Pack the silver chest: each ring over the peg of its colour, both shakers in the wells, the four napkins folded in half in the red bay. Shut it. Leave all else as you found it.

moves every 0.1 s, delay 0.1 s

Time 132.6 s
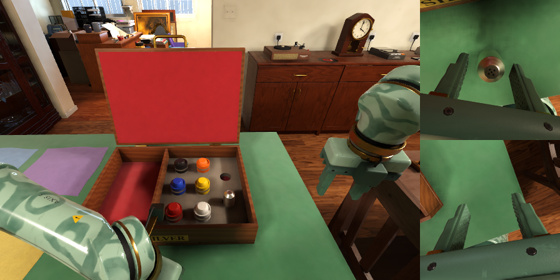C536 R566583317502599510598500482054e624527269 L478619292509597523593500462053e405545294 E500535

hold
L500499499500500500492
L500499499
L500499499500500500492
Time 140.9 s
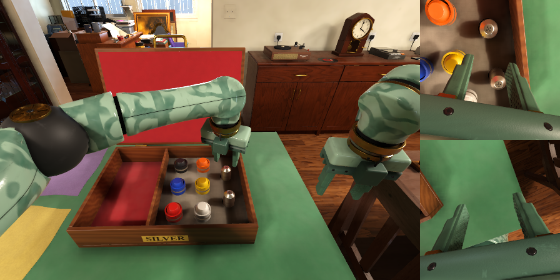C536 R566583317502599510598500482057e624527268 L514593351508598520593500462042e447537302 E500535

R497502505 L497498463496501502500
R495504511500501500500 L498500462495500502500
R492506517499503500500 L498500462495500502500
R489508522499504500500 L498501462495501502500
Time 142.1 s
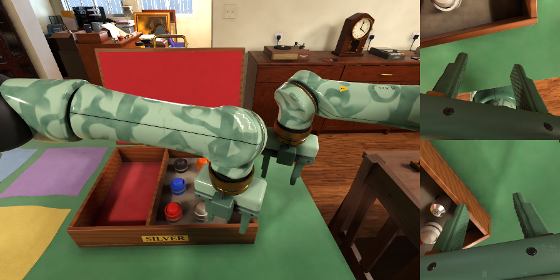C536 R540591336501600502593500464057e598530292 L511593304501600503592500460056e438526300 E500535

R477502501500503501500 L500500480498500501500
R483502500 L500500486
R491501500 L500500492
R497500500500500500500
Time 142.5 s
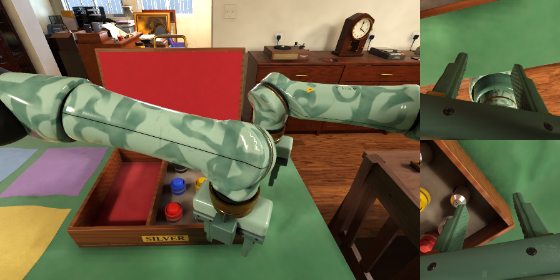C536 R529593336500600500591500460057e590531296 L510593295500600501592501460056e439524300 E500535

L500499499
hold
E499502
E493517
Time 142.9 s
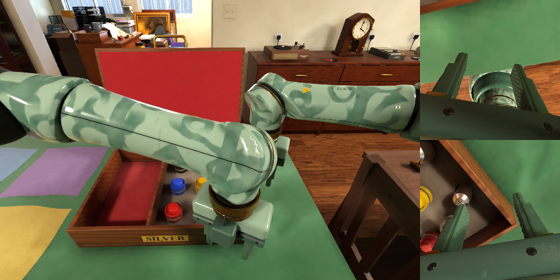C536 R528593336500600500591500460057e589531296 L510593294500600500592500460056e439524300 E500535

E484539
E477554
E479549
hold
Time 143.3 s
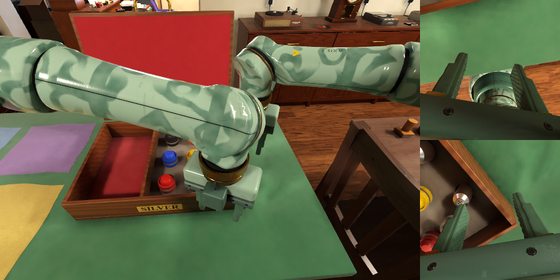C545 R521590339500600500594500466057e584528304 L506590296500600500594500466056e434521297 E496544

hold
hold
hold
hold
hold
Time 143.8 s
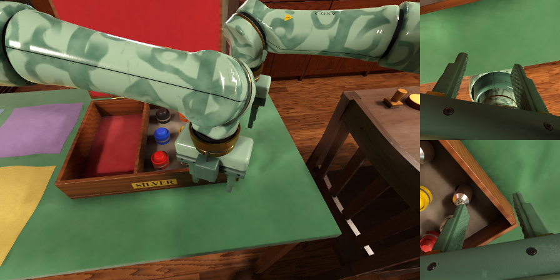C549 R518588341500600500595500469057e582526307 L504588297500600500595500469056e432519296 E494549

hold
B500502501
B502509506
B504518512
B505528518
B506537523
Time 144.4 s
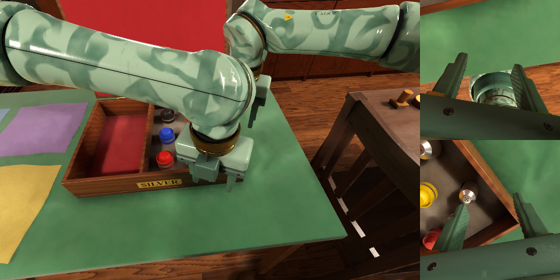C549 R517588341500600501595500469057e581526307 L503588297499600500595501469056e431519296 E494549

B507545528
B508552532
B509558536
B510563540
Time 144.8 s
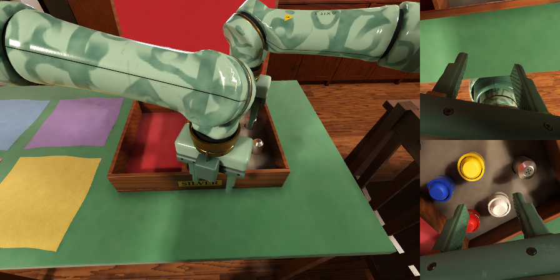C549 R518588341500600500595500469057e581526307 L503588297499600500595501469056e431519296 E494549

B511567542
B511568543
B510568543
B510567542
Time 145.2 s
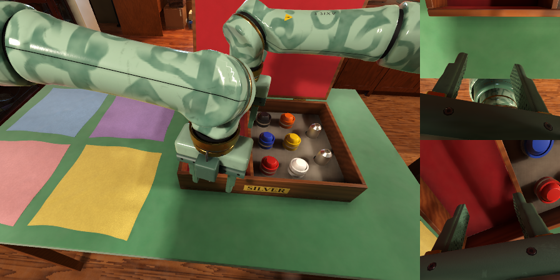C549 R518588341500600500595500469057e582526307 L504588297500600500595500469056e432519296 E494549

B510565540
R501499499 B510561538
B509556535
B508549531
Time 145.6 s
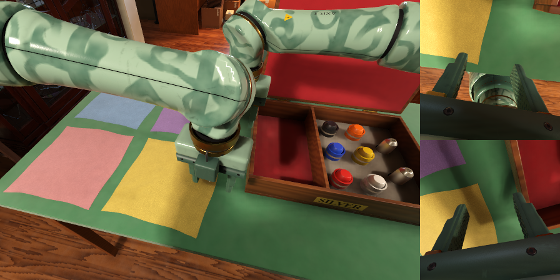C549 R518588341501600500595500469057e582526307 L504588297500600500595500469056e432519296 E494549

B506541526
B505532521
B504524515
B503514509
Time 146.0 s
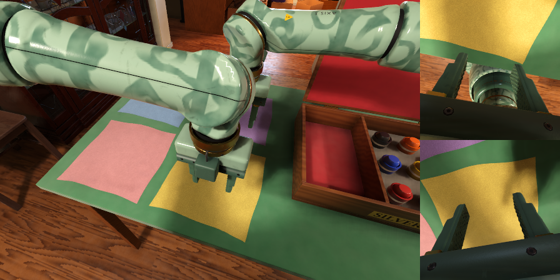C549 R518588341501600500595499469057e582526307 L504588297500600500595500469056e432519296 E494549

hold
hold
R502504499 L502504499 B500500500
R501510499 L500510499
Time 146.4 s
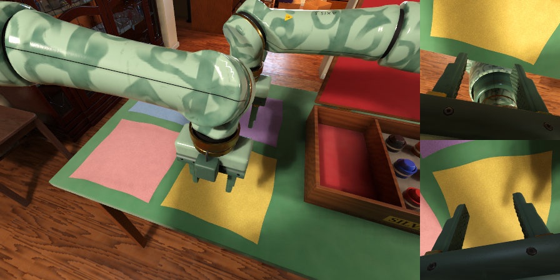C549 R518588341500600500595500469057e582526307 L503588297500600500595500469056e432519296 E494549

R501517498500501500500 L499517499500501500500
R503522498 L501522499
R504529498500502500500 L502529499500502500500
R503533498500502500500 L501533499500503500500
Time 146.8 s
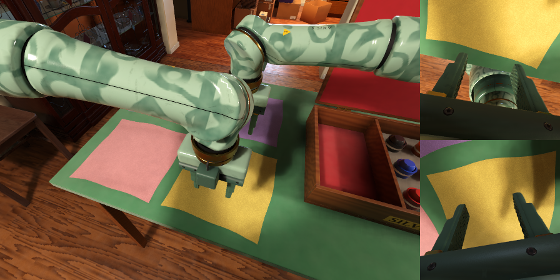C549 R519595340500600500595500468057e583530307 L504595297499600500595501468056e433524297 E494549

R502535498500502500500 L500535499500503500500
R502535498500502501500 L501534500500502500500
R501530499500502501500 L500531499500502500500
R500524499 L500525499
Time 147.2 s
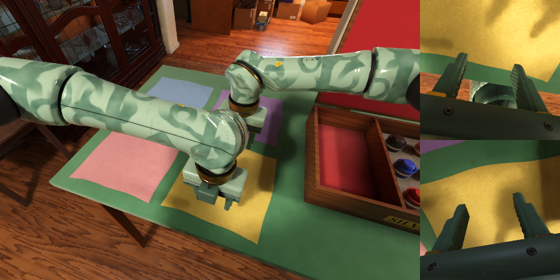C549 R520610340500600500594500465057e583539308 L504610297499600500594501465056e434534298 E494549

R499518499500501500500 L500518500
R500513499 L500512500500501500500
R500507500 L500507499
hold
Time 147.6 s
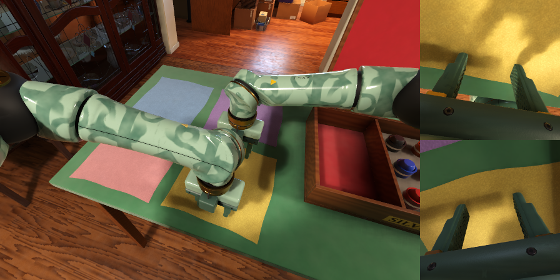C549 R520619340500600500593500463057e582544308 L504619297499600500593500463056e435541299 E494549

hold
hold
R500501499 L499501500
R500502500 L499502500e497506500
R499503500 L499503499e498507499
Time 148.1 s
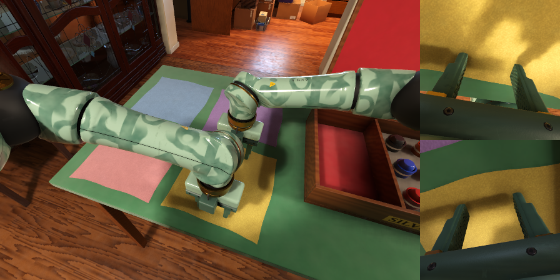C549 R520620340500600500593500463057e582544308 L504620297500600500593500463056e435542299 E494549

R499503500 L499503499e499504499
L499502499e499501500
R500501499
hold
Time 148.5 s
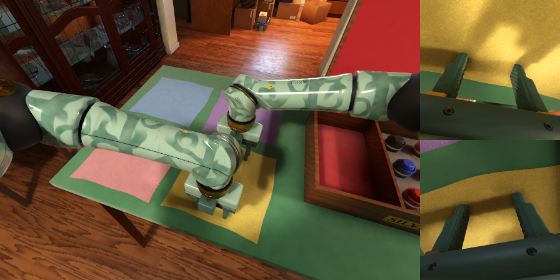C549 R519621340500600500593500463057e581545308 L504621297500600500593500463056e434544299 E494549

R500499500500500500497
R500500500500500500496
R500501499 L500501500
R500502499500500500503 L500502500
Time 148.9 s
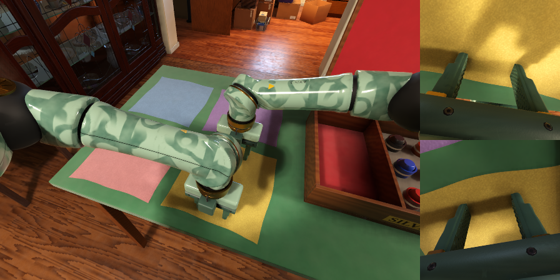C549 R519621340500600500593500463053e581545308 L504621297500600500593500463056e434543298 E494549

hold
hold
hold
hold
R500502499500500500494 L499501500501500500494
